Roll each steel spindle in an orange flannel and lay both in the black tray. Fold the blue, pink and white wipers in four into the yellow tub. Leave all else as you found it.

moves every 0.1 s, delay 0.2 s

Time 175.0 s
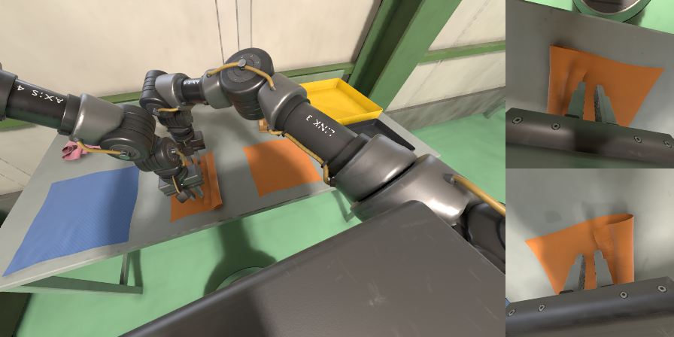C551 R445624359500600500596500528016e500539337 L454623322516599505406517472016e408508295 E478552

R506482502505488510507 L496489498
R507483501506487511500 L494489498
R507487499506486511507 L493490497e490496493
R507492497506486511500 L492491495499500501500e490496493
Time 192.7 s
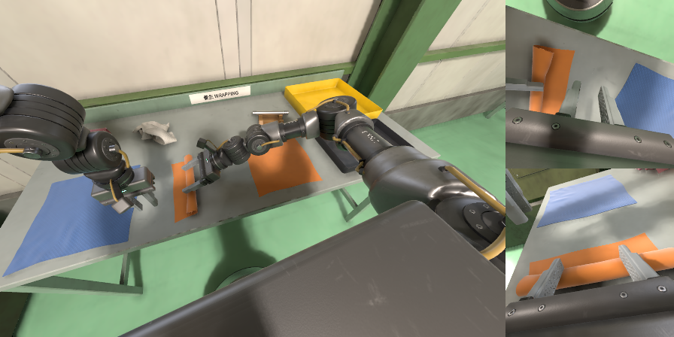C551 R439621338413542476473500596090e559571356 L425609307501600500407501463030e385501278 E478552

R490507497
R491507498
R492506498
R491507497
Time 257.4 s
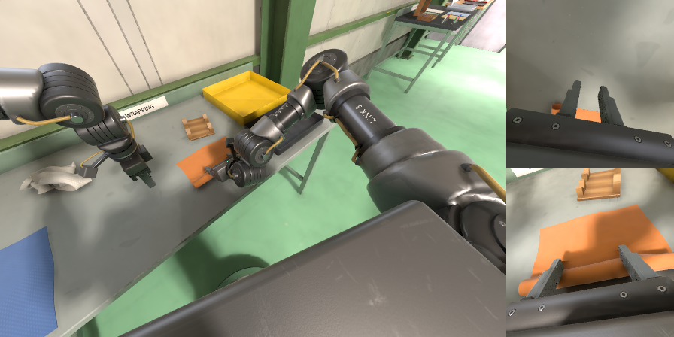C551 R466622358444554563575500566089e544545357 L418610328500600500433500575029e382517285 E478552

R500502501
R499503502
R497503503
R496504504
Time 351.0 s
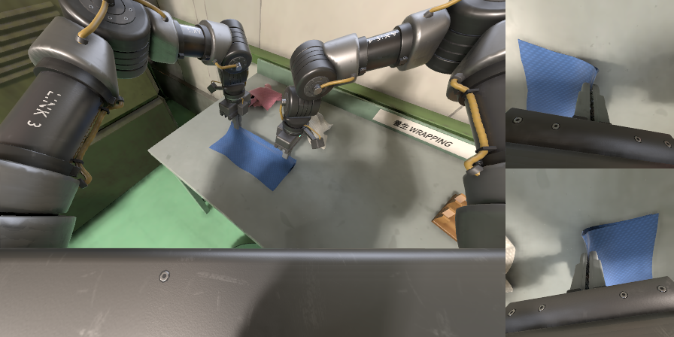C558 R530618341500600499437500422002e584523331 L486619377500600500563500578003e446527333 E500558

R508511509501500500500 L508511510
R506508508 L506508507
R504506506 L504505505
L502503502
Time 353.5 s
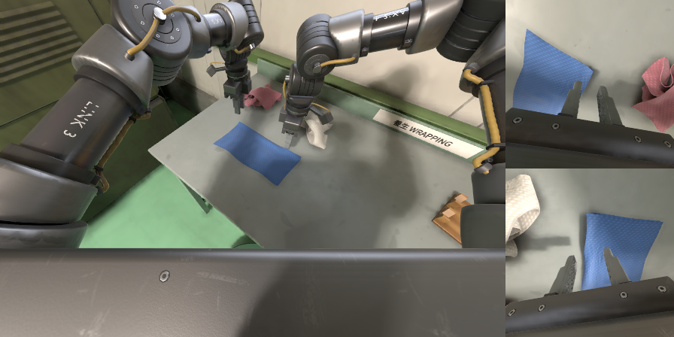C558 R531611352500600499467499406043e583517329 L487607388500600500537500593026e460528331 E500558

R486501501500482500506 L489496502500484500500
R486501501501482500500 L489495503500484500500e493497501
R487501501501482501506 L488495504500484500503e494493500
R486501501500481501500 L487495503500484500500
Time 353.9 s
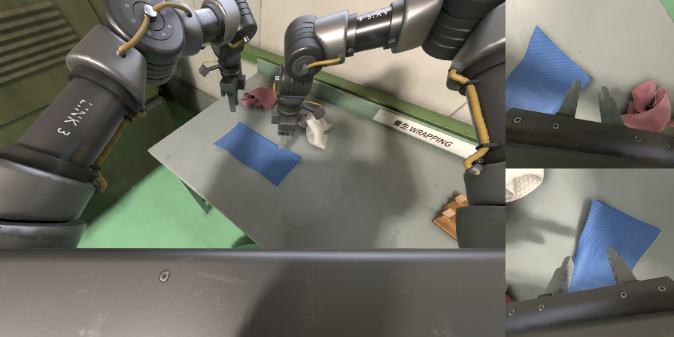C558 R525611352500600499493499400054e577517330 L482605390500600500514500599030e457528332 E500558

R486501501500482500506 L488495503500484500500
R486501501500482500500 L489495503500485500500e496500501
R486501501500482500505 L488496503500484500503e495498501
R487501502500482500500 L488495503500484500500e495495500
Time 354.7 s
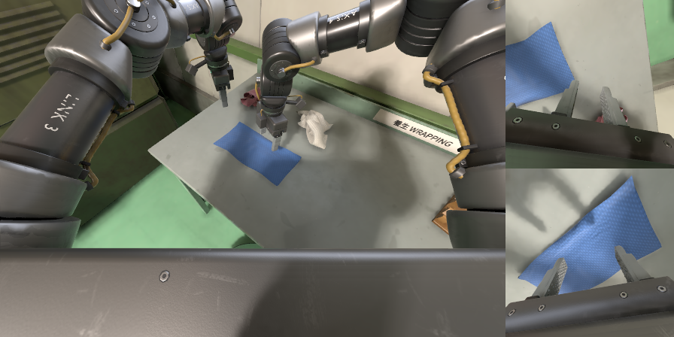C558 R513612354500600499545499411077e565516330 L472601392500600500468500595036e452526332 E500558

R486501501500482500504 L488495503500485500503e494495500
R487501501500483500500 L489496502500485500500e496498500
R489500501501485501500 L491496503500487500504e498500500
R492501501501489501500 L493497502500490500500
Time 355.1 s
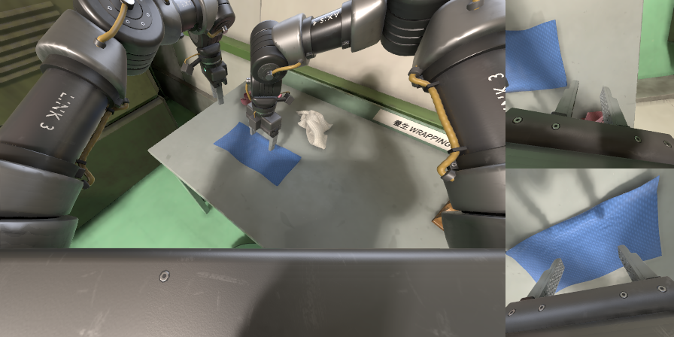C558 R507613354500600499567499426087e558515330 L467600394500600500447500585039e450525332 E500558

R495501501500492500500 L495497502500493500500
R497500500 L498498501500496500500
R498500500500498500503
L500500499
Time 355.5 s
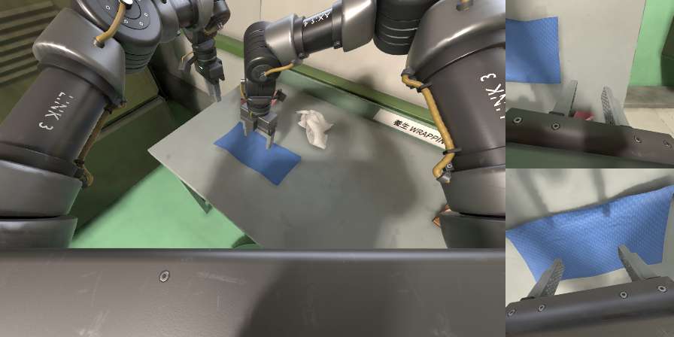C558 R504613354500600500577500437087e554515330 L464598395500600500436500577040e449524332 E500558

hold
hold
hold
R499507498500501500500
R498514497500501500504e496507502
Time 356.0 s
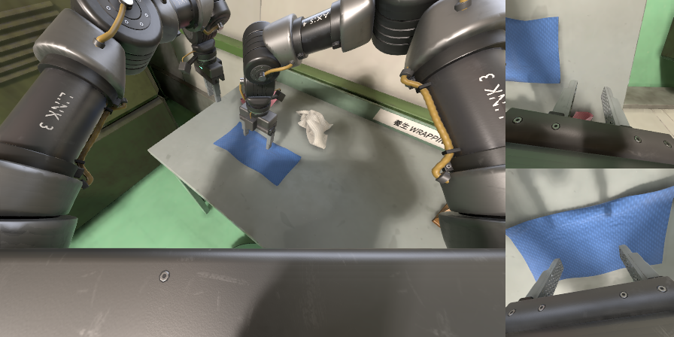C558 R504613355500600500578500437090e554515329 L464598395500600500436500577040e449524332 E500558

R498518497
R497518498500501500506
R497518497
R498517497
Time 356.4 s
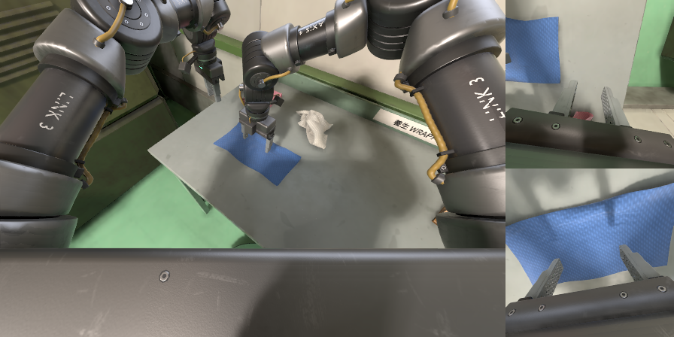C558 R503618354500600500577500437094e553517330 L464598395500600500436500577040e449524332 E500558

R499510498
hold
hold
R500500500
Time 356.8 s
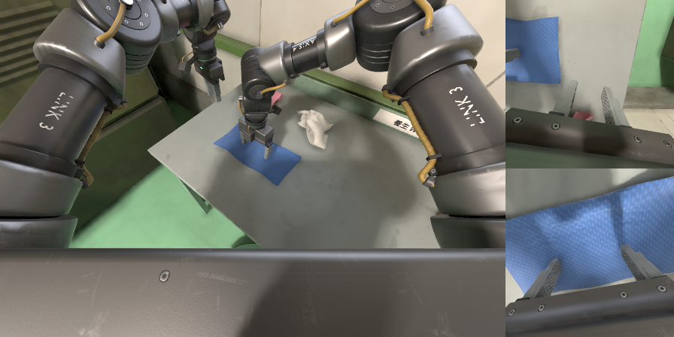C558 R502624353500600499577500436096e552522331 L464598395500600500436500577040e449524332 E500558

R500503500
R500505500
R500505500
R500503500
R500502500
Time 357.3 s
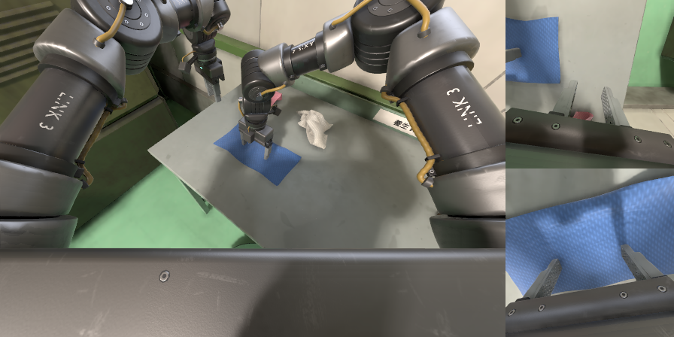C558 R502626353500600499577500436096e551523332 L464598395500600500436500577040e449524332 E500558

R500502500
R500503500
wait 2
R500502500500500500494
hold
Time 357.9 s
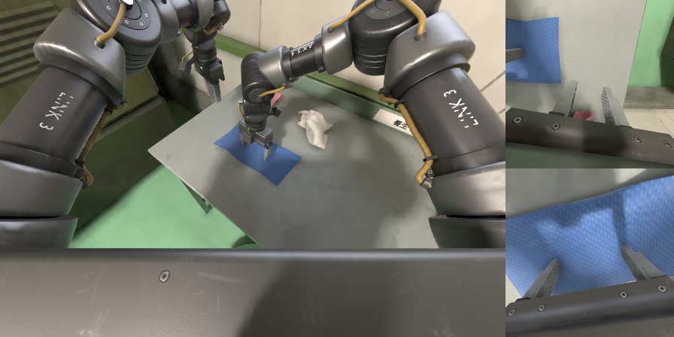C558 R502626353500600500577500436096e551524332 L464598395500600500436500577040e449524333 E500558

hold
hold
R500503499500500500495
hold
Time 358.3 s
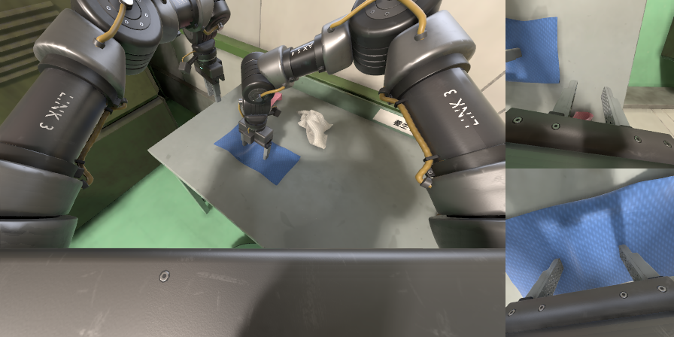C558 R502626353500600500577500436091e551524332 L464598395500600500436500577040e449524332 E500558

R500502500500500500495
hold
R500502500500500500495
hold
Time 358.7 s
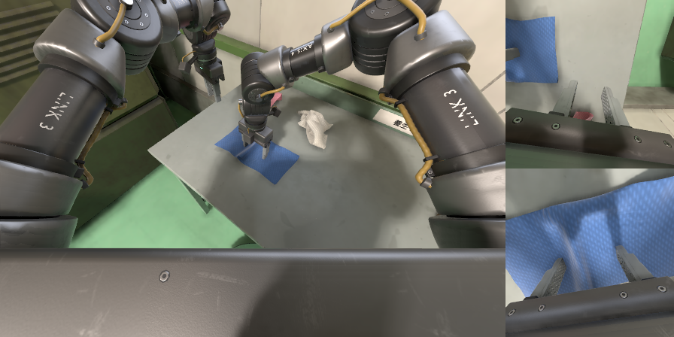C558 R502626353500600500577500436081e551524332 L464598395500600500436500577040e449524332 E500558

R501503500500500500495
hold
R500502499500500500494
hold
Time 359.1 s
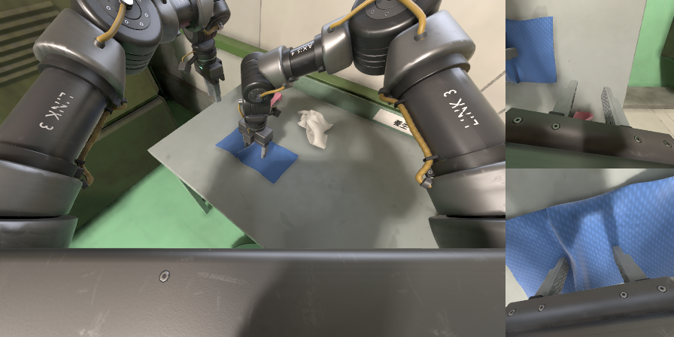C558 R502626353500600500577500436071e551524332 L464598395500600500436500577040e449524332 E500558

R500503500500500500496
hold
R500502500500500500497
hold
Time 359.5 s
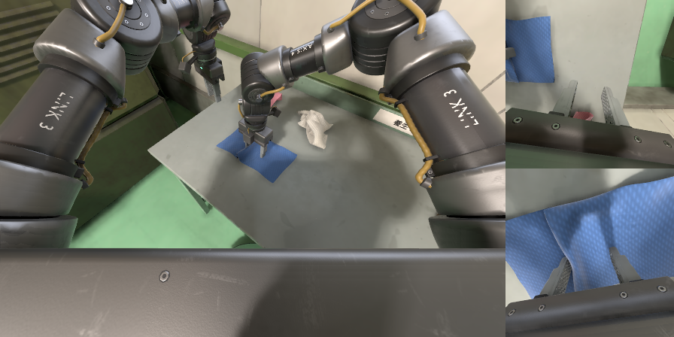C558 R502626353500600500577500436062e551524332 L464598395500600500436500577040e449524332 E500558

hold
hold
R500503499500500500495
hold
hold
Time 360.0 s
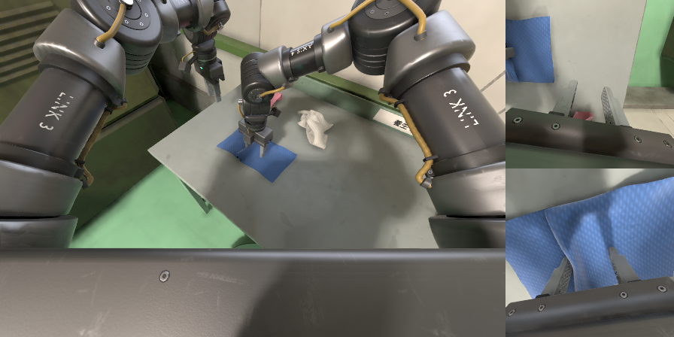C558 R502626353500600500577500436059e551524332 L464598395500600500436500577040e449524332 E500558

R500502500
R500502500500500500495
hold
hold
hold
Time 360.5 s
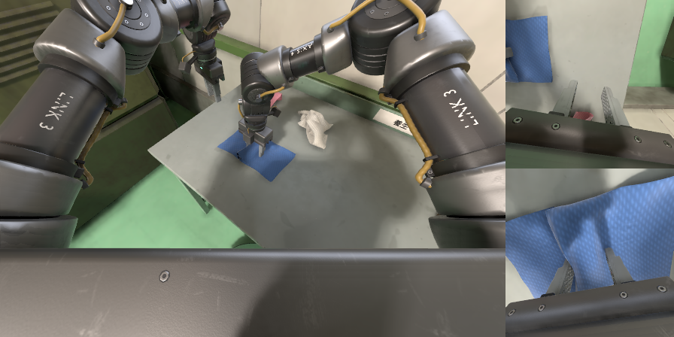C558 R502626353500600500577500436049e551524332 L464598395500600500436500577040e449524332 E500558

R500503499499500500495
hold
hold
R500503499500500500500
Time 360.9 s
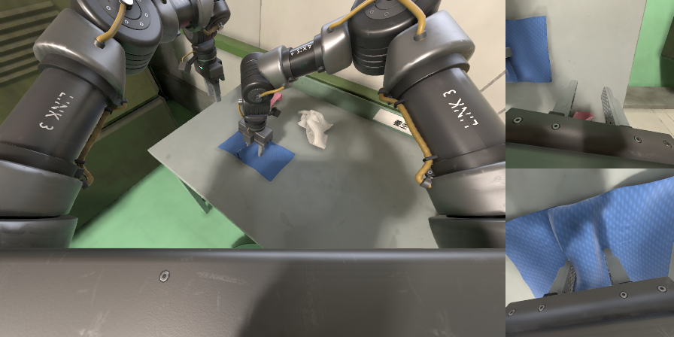C558 R502626353500600500577500436044e551524332 L464598395500600500436500577040e449524332 E500558

R500502499500500500495
hold
R501503500
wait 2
R500502500
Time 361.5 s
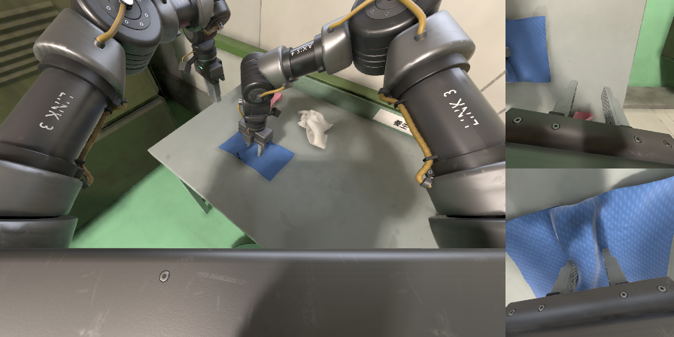C558 R502626353500600500577500436039e551524332 L464598395500600500436500577040e449524333 E500558

hold
R500503500
hold
hold
R501502500
hold
R500503500
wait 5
R501502500
hold
R500503500
hold
hold
hold
hold
R500502500
hold
hold
R500503500
hold
hold
hold
R500502500
hold
R500503500
hold
hold
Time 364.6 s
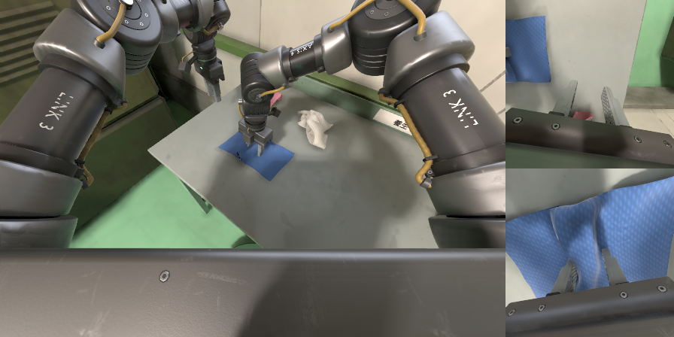C558 R502626353500600500577500436039e551524332 L464598395500600500436500577040e449524333 E500558

hold
R500502500
hold
R500503500
hold
hold
R500502500
hold
R500503500
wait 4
R500502500500500500495
hold
R500503500
hold
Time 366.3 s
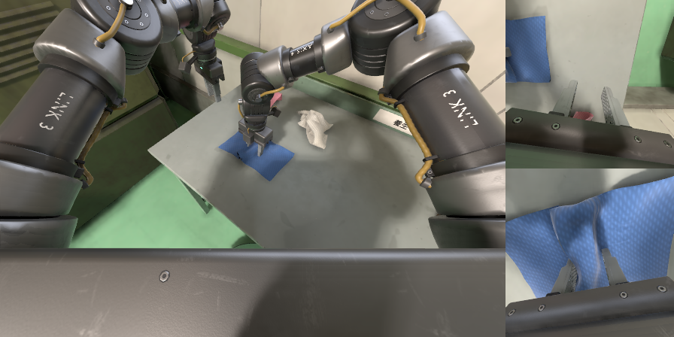C558 R502626353500600500577500436038e551524332 L464598395500600500436500577040e449524332 E500558

hold
hold
hold
hold
hold
R500502499
hold
hold
R500503500
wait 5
R500502500
hold
hold
R500503499
hold
hold
hold
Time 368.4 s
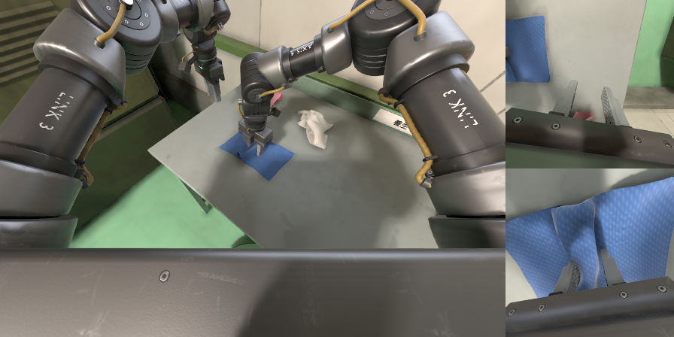C558 R502626353500600500577500436034e551524332 L464598395500600500436500577040e449524332 E500558

R500502500
hold
R500503500
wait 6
R500502500
hold
hold
R500503499
hold
hold
hold
hold
R500502500
hold
R500503500
hold
hold
hold
hold
hold
R501502500500500500494
hold
R500503500
hold
hold
hold
